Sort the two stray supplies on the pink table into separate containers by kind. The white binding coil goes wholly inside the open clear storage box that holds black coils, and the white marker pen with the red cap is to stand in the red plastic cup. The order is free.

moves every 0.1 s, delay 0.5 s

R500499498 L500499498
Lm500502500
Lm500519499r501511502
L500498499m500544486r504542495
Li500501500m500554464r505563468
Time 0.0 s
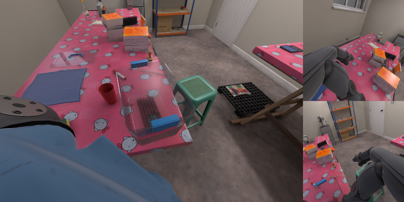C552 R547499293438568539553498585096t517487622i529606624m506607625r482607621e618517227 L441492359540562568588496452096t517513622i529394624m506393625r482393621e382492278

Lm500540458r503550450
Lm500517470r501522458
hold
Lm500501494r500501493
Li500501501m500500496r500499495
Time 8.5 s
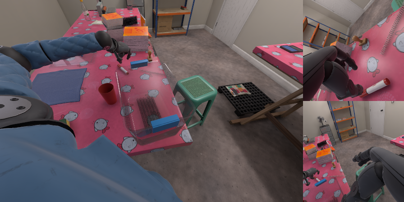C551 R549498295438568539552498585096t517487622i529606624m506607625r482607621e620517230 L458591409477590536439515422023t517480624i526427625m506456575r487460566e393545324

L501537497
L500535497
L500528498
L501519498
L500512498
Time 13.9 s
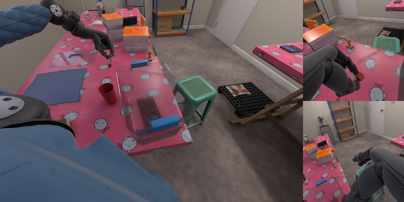C552 R547499293438568539553498585096t517487622i529606624m506607625r482607621e618517227 L447568376540588473455493411004t515469623i524444625m506455564r486458556e375531302

L495490467488500487500
L496493468489500488500
L496497471491501489500
L497500478493501491500t504487496i499512495e496507487
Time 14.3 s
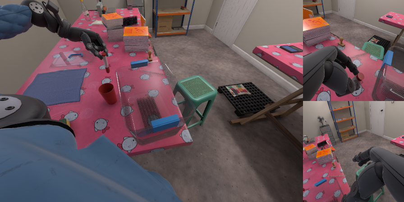C552 R547499293438568539553498585096t517487622i529606624m506607625r482607621e618517227 L445561363557572460455486412004t515469623i524444625m506455564r486458556e371528292

L498501485495501494500t504489497i499510496e497509492
L499500492t504494499i500506498
L500499496
L500499498
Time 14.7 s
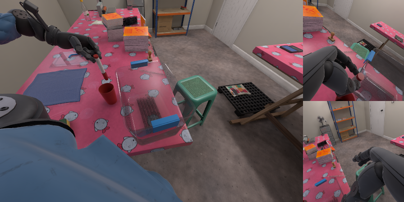C552 R547499293438568539553498585096t517487622i529606624m506607625r482607621e618518227 L444558350569553449452481415004t515469623i524444625m506455564r486458556e368528282

L500499499500500500500t501493498
L500500499
L500506498502500501500e500507502
L500513498505500502500e499512499
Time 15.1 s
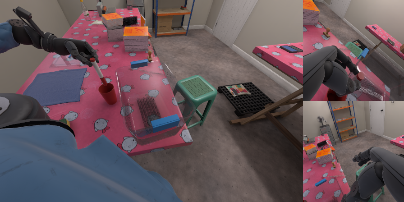C552 R547499294438568539553498585096t517487622i529606624m506607625r482607621e618518227 L443559346571546447450480416005t516471624i524443625m506455564r486458556e367530279

L500523498508500503500e499509498
L499531498510499504500e499507496
L499536498508499503500t502492498r500500501
L499537499505500502500t502490498i499508497
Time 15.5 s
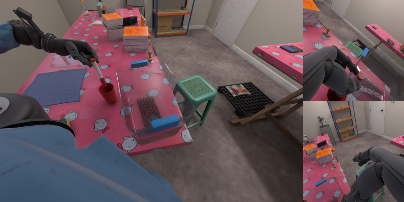C552 R547499293438568539553498585096t517487622i529606624m506607625r482607621e618518227 L443560346570547447450480416005t516470623i524443625m506455564r486458556e367531279

L500530499t502492498i500507497
L500522499t502491498i499509497r500500499
L500515499t502492498i499507497
L500510498t502493498i500506498
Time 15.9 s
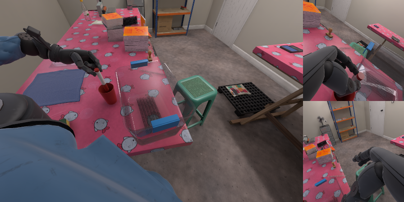C552 R547499293438568539553498585096t517487622i529606624m506607625r482607621e618517227 L443574346569556454451488413005t516470623i524443625m506455564r486458557e367535277

L500504498
L500500499r500500501
hold
hold
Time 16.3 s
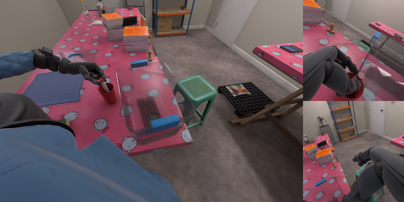C552 R547499293438568539553498585096t517487622i529606624m506607625r482607621e618517227 L443585346568557454451490414004t516470623i524443625m506455564r486458557e367537279

Lt501495499i499505498
Lt501498500i500502500
Lt500501500i500499500
Lt500501500i500499500
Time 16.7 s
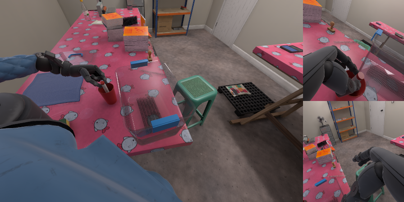C552 R547499293438568539553498585096t517487622i529606624m506607625r482607621e618517227 L442586346568558455451490413005t516470623i524443625m506455564r486458557e367537279

Lt500502500i500498500
Lt500502500i500498500
Lt500505500i500493500m500500502r500501501
Lt501503500i501493500m500501505r500501505
Lt501501500m500502507r500501505
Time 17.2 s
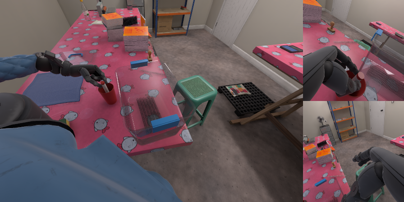C552 R547499293438568539553498585096t517487622i529606624m506607625r482607621e618517227 L442586346568558455451490413007t516471623i525442625m506455564r486458557e367537279

Lt501499500m500501507r500501506
L499498499t500501500i500498500m500500506r500501505
L496494501t500506500i500493500
L493488504t500502500i500498500
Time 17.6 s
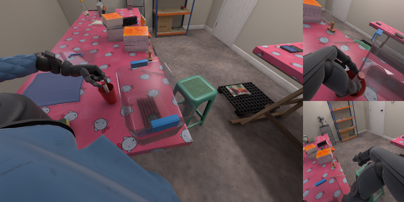C552 R547499293438568539553498585096t517487622i529606624m506607625r482607621e618517227 L442586346568558455451490413014t516475623i525435625m506455566r487459559e367537279

L489480506t500506500i500494500r500500501
L485472508t500510500i501490500
L484467509t500514500i501486500
L484466510
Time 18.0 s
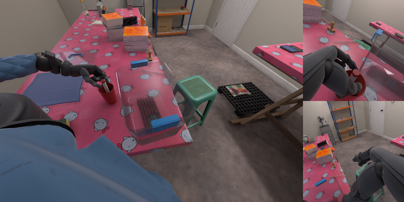C552 R547499293438568539553498585096t517487622i529606624m506607625r482607621e618517227 L442586346568558454451489414015t516476623i525432625m506456574r487460565e367537279

L487472507
L491480505
L496489502
hold
